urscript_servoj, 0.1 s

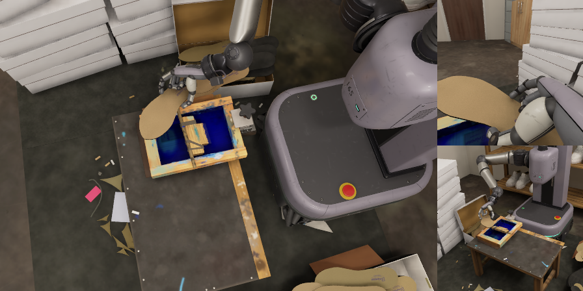R joints 84 71 60 129 -3 59 -19, 482 -170 389, 55 48 -68, 70 -71 5, 37, tips 13 6 101, 13 74 101, 5 38 53, -9 37 47. Torso joints 284. Camera 501 256 1259, -11 -30 -95, -97 24 4
servoj([1.4653, 1.2341, 1.0447, 2.2531, -0.0584, 1.0310, -0.3340])
rq_move(138)
set_thumb([0.013, 0.006, 0.101])
set_index([0.013, 0.074, 0.101])
set_middle([0.005, 0.038, 0.053])
set_ring([-0.009, 0.037, 0.047])
set_torso([0.284])

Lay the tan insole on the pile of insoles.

servoj([1.4285, 1.3647, 0.9955, 2.3093, -0.1551, 1.1780, -0.2588])
rq_move(184)
set_thumb([0.013, 0.009, 0.100])
set_index([0.014, 0.069, 0.100])
